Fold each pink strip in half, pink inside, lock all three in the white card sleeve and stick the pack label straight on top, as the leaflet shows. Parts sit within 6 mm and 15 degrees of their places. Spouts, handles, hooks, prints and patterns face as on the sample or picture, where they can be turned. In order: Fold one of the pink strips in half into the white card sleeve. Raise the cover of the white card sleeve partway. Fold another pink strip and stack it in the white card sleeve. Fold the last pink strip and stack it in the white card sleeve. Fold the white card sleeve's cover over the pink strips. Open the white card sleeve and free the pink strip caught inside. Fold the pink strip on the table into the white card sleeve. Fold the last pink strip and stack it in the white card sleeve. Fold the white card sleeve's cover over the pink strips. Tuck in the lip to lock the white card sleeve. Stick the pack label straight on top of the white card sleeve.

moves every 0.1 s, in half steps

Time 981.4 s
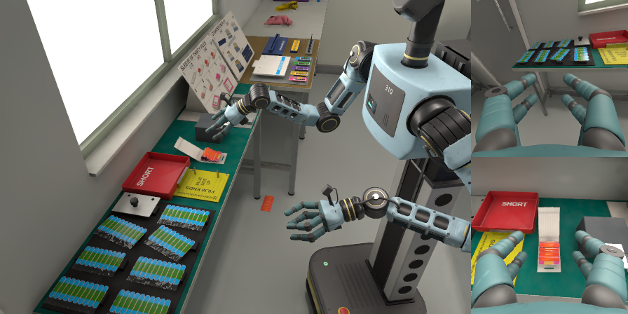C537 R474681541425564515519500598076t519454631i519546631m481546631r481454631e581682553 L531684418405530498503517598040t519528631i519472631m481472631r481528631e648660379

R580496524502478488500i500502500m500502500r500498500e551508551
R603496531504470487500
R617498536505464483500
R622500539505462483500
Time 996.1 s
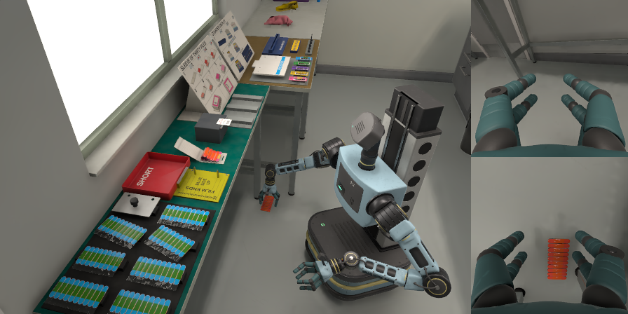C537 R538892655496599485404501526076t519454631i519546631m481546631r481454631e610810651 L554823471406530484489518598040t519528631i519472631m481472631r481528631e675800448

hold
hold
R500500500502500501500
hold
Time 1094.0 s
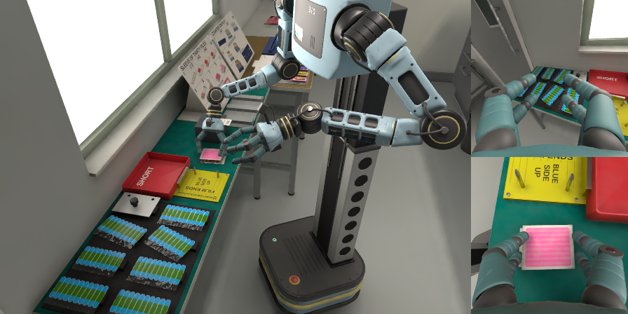C537 R469710542489584447402498517064t517461633i519541631m481549631r481447632e545644592 L493641446407530481486517597040t519528631i519472631m481472631r481528631e615617429

hold
hold
Rm500503500r500496499
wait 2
Rm500503500r500498500
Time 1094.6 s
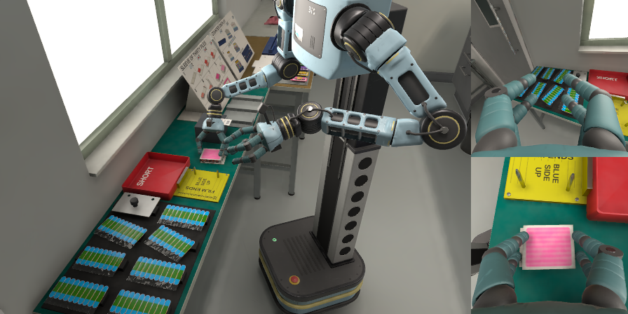C537 R469710542489584447402498517064t517461633i519541631m481552631r481443631e545644592 L493641446407530481486517597040t519528631i519472631m481472631r481528631e615617429

hold
Rm500503500
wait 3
R502482499508502502500
R504466499517506507500
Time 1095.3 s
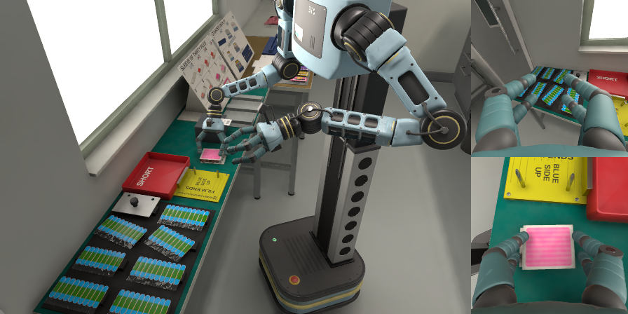C537 R469710542489584447402498517064t517461633i519541631m481554631r481443631e546644592 L493641446407530481486517597040t519528631i519472631m481472631r481528631e615617429

R505454497528508513500
R506450495535510517500
R506452495537512517500
R505458497532510518500
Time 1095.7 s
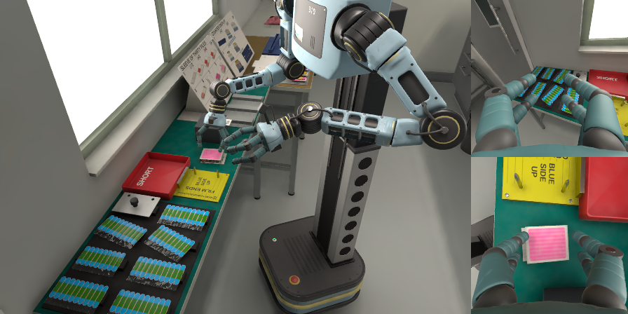C537 R469703541481590461403488520064t517461633i519541631m481554631r481443631e551644591 L493641447407530481486517597040t519528631i519472631m481472631r481528631e615617429

R504472499521508513500
hold
hold
R499498502502500501500
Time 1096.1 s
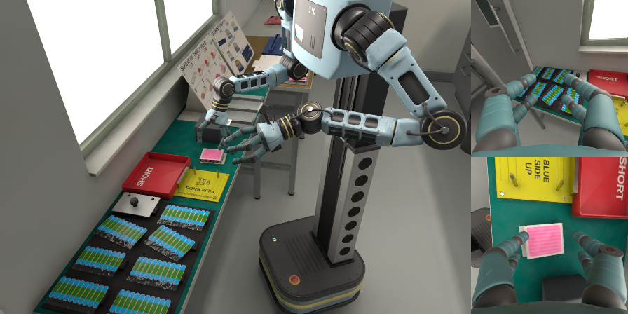C537 R470699541473593473405479523064t517461633i519541631m481554631r481443631e553644590 L493641446407530481486517597040t519528631i519472631m481472631r481528631e615617429

hold
hold
R502500501
R505492504501500502500t501508498i500488500m500487500r500512500
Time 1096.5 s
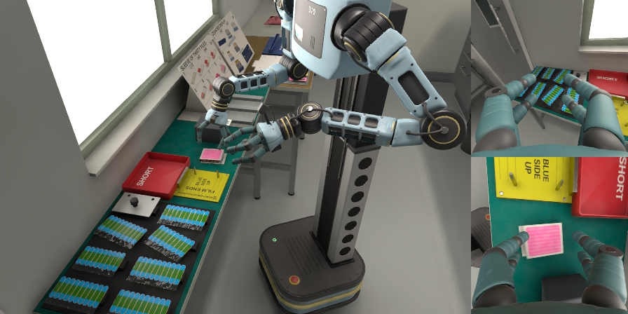C537 R469699541473593474405479523064t517461633i519541631m481554631r481443631e553644589 L493641446407530481486517597040t519528631i519472631m481472631r481528631e615617429

R511478512506502508500
R522464525512506516500t501510499i500488500m500487500r500512500
R531450541518508524500t501512500i500488500m500488500r500512500
R544452555522510530500i500490500m500487500r500512500
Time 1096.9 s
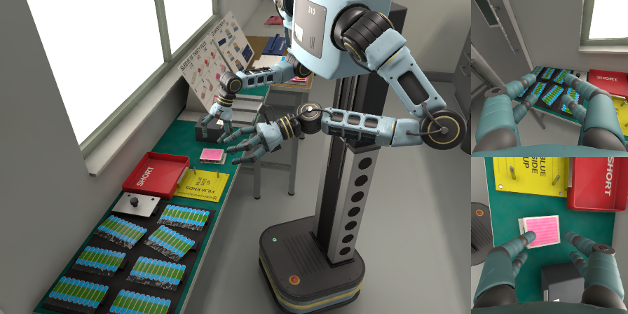C537 R473693546464591481408468524037t519474631i519527631m481539631r481457631e559643592 L493641446407530481486517597040t519528631i519472631m481472631r481528631e615617429

R552462568525512535500t500505500i500495500m500488500r500512500
R560480579526514537500t500503500i500496500m500488500r500512500e604450544
R564494586526514537500m500488500r500512500
R565502589526512537500i500498500m500494500r500512500
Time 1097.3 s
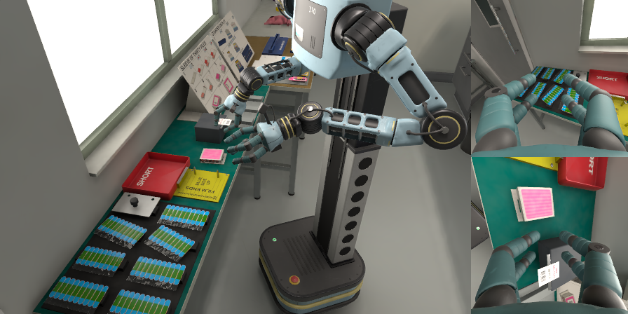C537 R482689559445583498419447524027t519479631i519522631m481526631r481471631e575635598 L493641446407530481486517597040t519528631i519472631m481472631r481528631e615617429

R567506589528512538500m500495500r500507500
R566508587528512538500m500497500r500506500
R566510585527512535500m500497500r500504500
R559508574524510530500
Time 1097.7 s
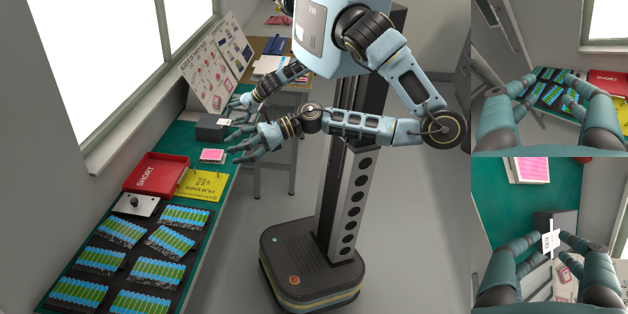C537 R492690574429569514434428520026t519479631i519521631m481522631r481478631e592623599 L493641447407530481486517597040t519528631i519472631m481472631r481528631e615617429

R546508556518506522500e551452470
R531506537512504514500
hold
hold
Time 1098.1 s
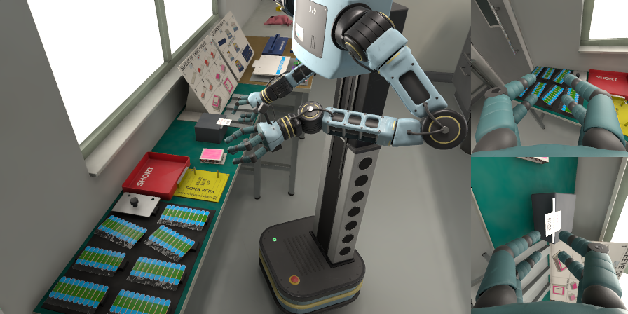C537 R497690580424562520440421516026t519479631i519521631m481521631r481479631e599617595 L493641446407530481486517597040t519528631i519472631m481472631r481528631e615617429

hold
hold
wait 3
R497500503
R495500503
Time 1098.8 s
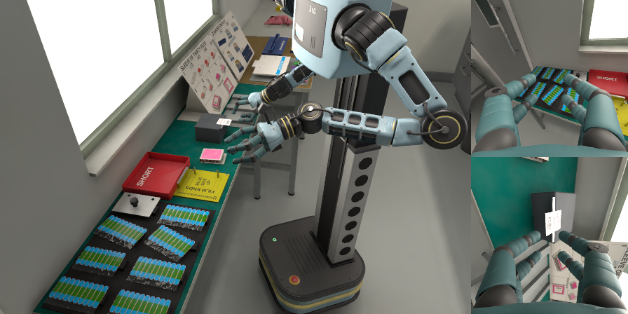C537 R497690580424562520440421516026t519479631i519521631m481521631r481479631e599617594 L493641446407530481486517597040t519528631i519472631m481472631r481528631e615617429

hold
hold
hold
R493516502503500511500
